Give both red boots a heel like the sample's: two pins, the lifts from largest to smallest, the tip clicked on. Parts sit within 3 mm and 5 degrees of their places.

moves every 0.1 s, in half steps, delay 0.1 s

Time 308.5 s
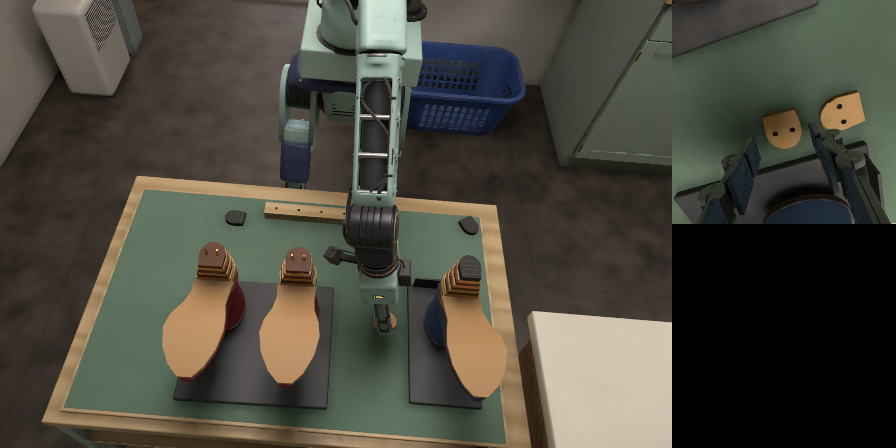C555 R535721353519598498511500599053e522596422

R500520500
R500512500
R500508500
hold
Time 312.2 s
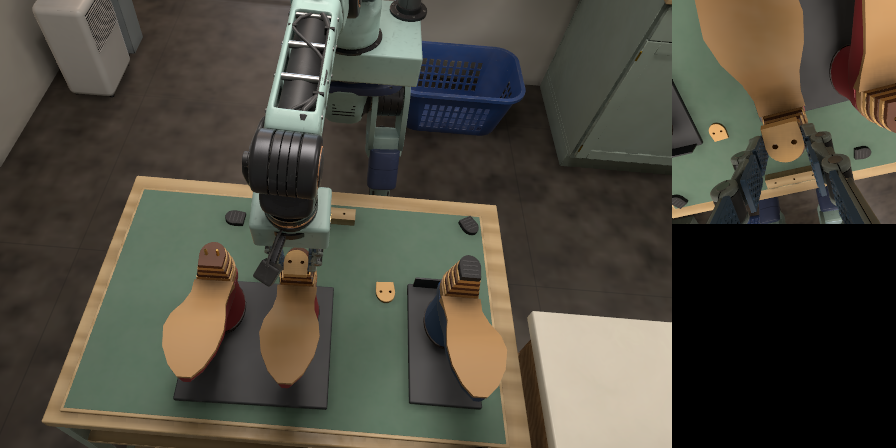C555 R494665349501598520400500504037e505598422

R501502509
R501504518
R501504525
R501506525
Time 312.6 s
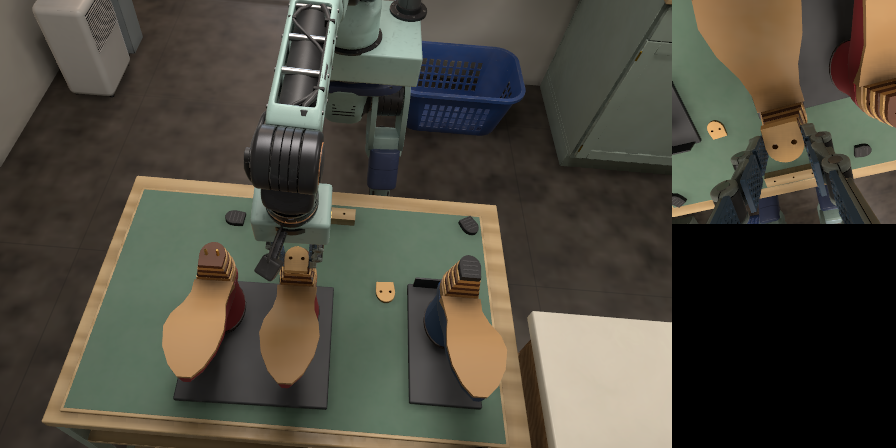C555 R494666352501598520400500504037e504592426

R501508521
R501510513
R501510506500500500500
R499508503
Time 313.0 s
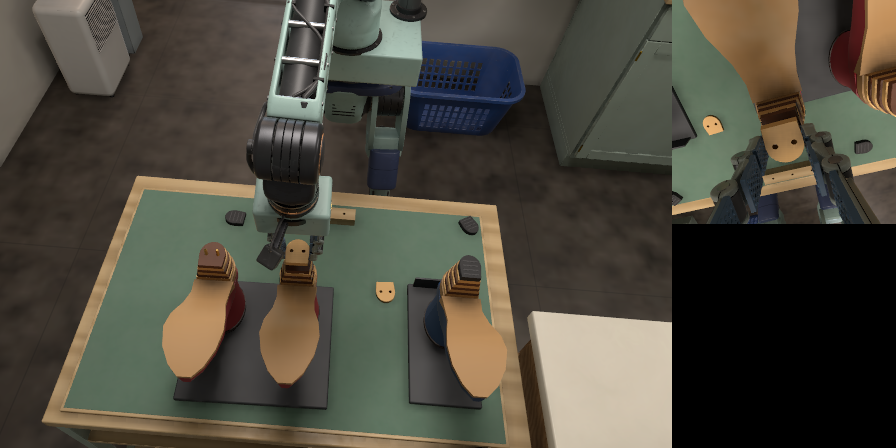C555 R494668355501598519400500504037e504587428

R500508500
R500510500
R500512500
R500512500
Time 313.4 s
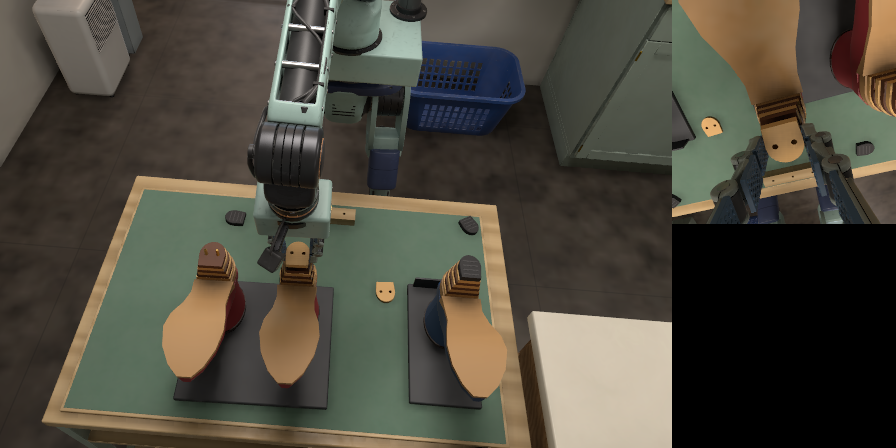C555 R494670355501598519400500504037e504587428

R500510500
R500510500
R500508500
R500506500
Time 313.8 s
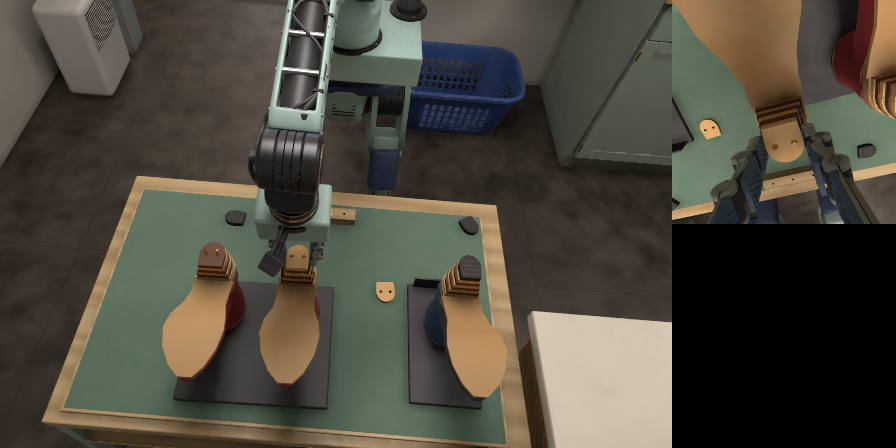C555 R494672355501598519400500504037e504588428

hold
hold
R500502500500502500515
hold
hold
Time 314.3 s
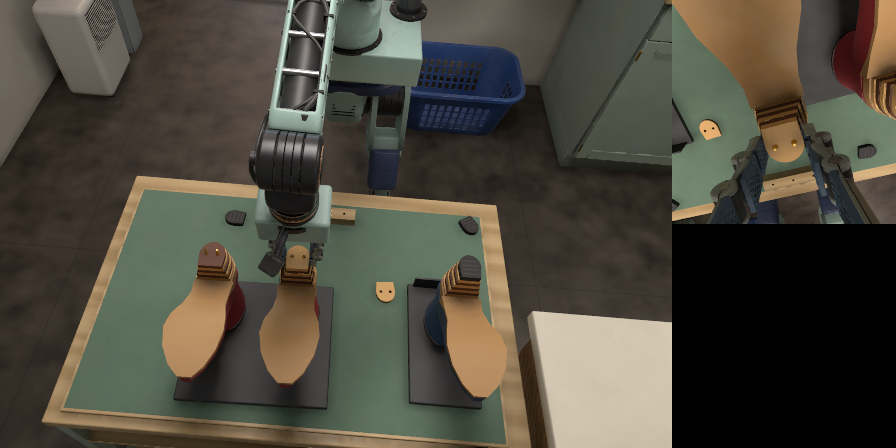C555 R494672355501598519400500504038e504588428

hold
R500496500
R500492500
R505484501500496500500
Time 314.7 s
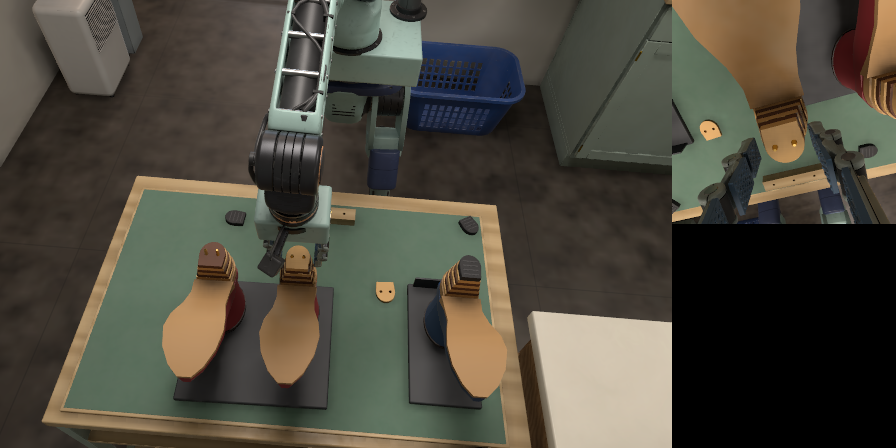C555 R494672355501598519400500505052e504587428

R511474503497488499500
R527468507496472500500
R549470513496454500500e515460526
R569484517495438499508
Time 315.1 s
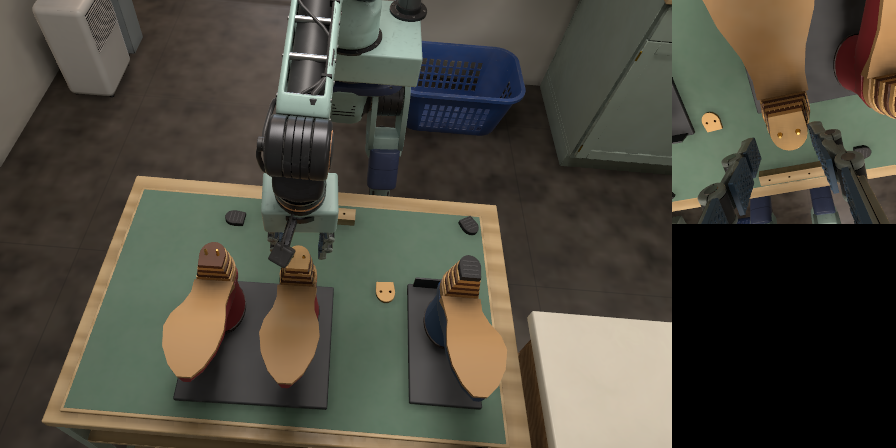C555 R499667357498599517401500489052e506581432

R578500521493426497500
R584520524492418495500
R583546525491416493500
R575570525493420492500
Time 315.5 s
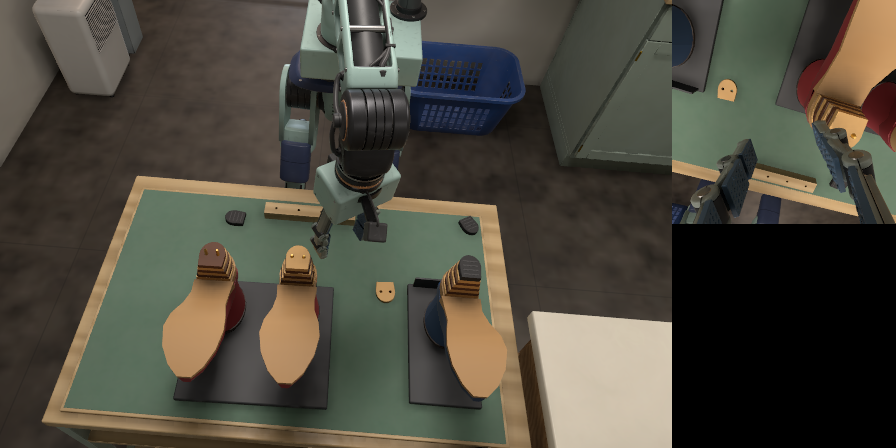C555 R516669361493599508423500436060e510572439

R567586523496426493500
R559596521498434492500
R549602520498442492500
R541604518498448492500
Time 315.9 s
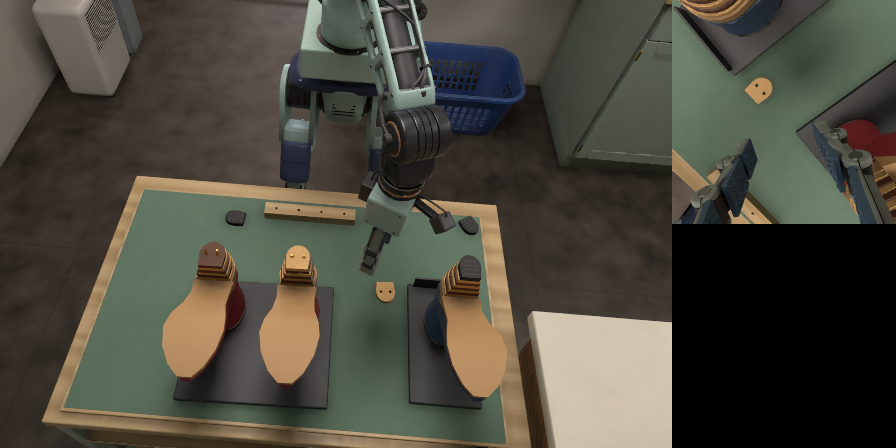C555 R531688366495600502467500406060e511575437

R534600515498456492500
R525586511499468494500
R516570507500480496500
R509550504499488498500
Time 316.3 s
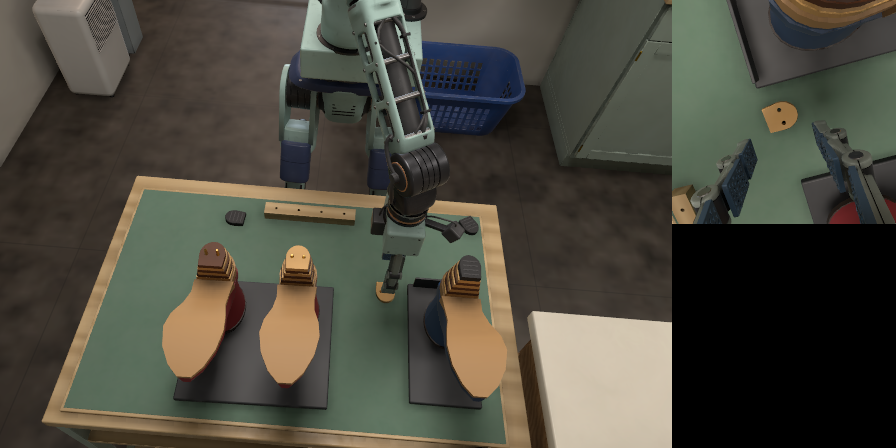C555 R537709369500600500497500400060e510583430

R503532501
R500516500
hold
hold
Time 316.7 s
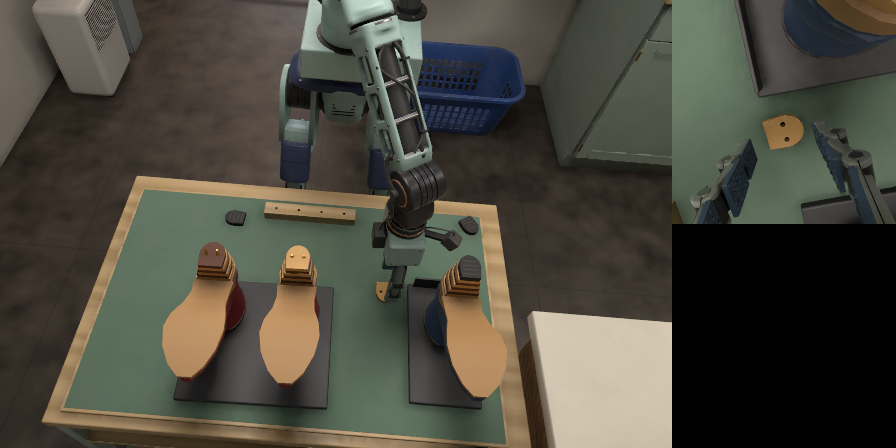C555 R538715369500600500501500400060e510586428

R500500500
hold
R500506500
R498516501
R497526499
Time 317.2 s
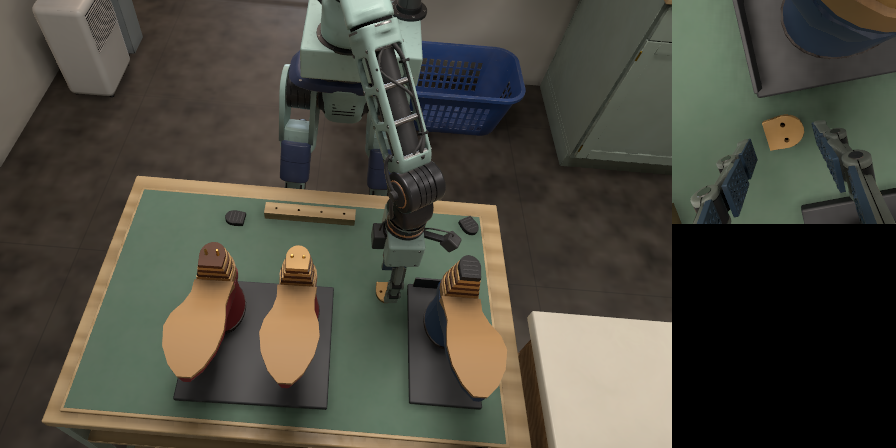C555 R538717370500600500500500400060e510587428

R499532498
R502532499
R500526500
R499516498
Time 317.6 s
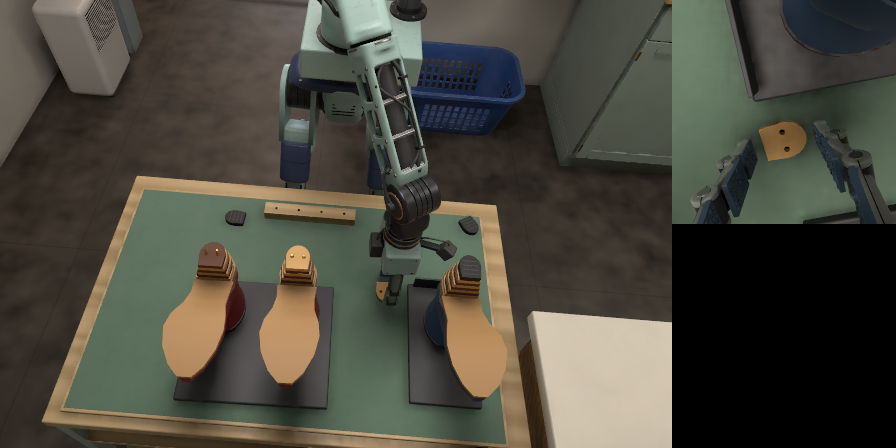C555 R538723369500600500500500400060e511591425

R500510500
hold
hold
R500500500500500500471
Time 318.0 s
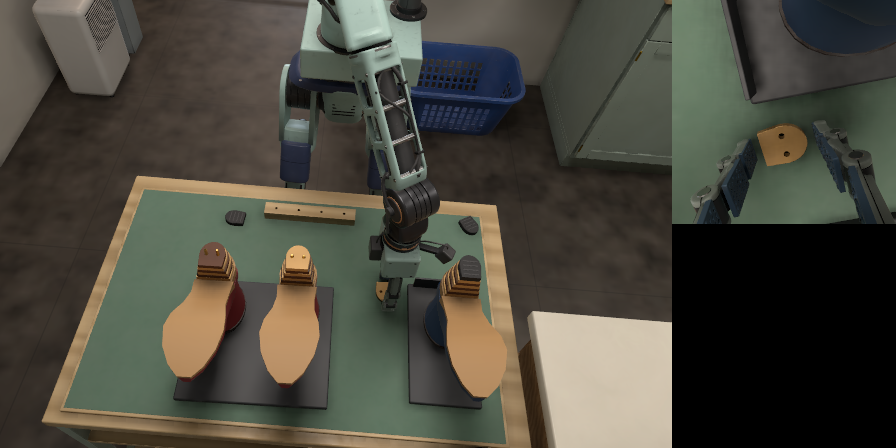C555 R538725369500600500500500400060e511591425

hold
hold
hold
hold
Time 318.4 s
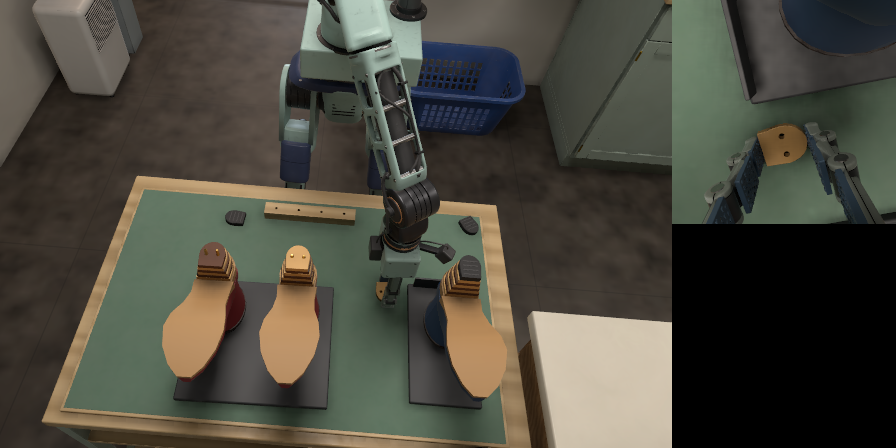C555 R538725369500600500500500400043e511592425

hold
hold
hold
R500492500
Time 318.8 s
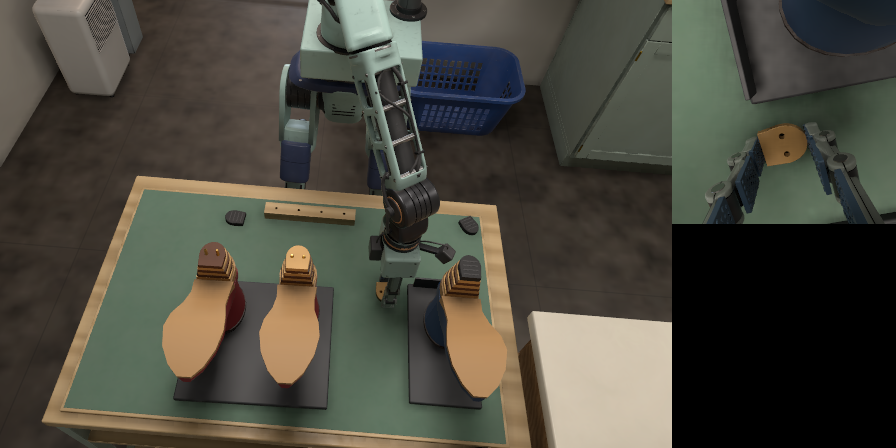C555 R538725369500600500500500400043e511591425

R498482501
R497462502500506500500
R494442501502512499500
R484418505502528499500
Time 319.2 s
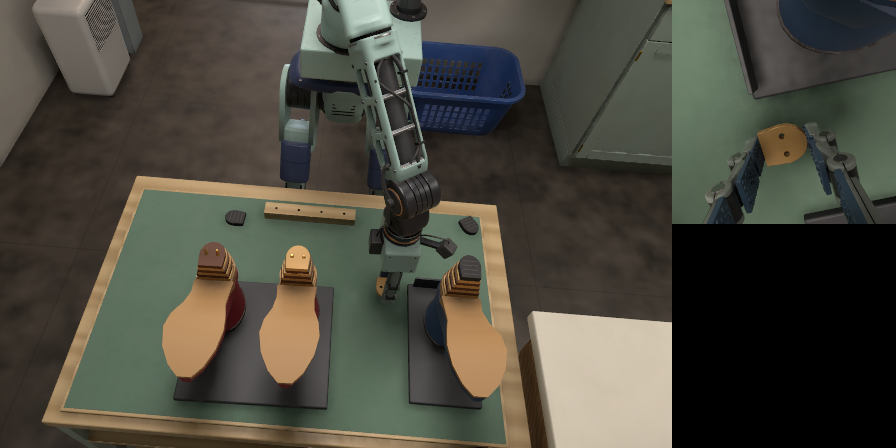C555 R537719369500600500497500400043e511588426

R472400507501548502500
R461390512501564502500
R454390513502574499500
R445394509502584499500
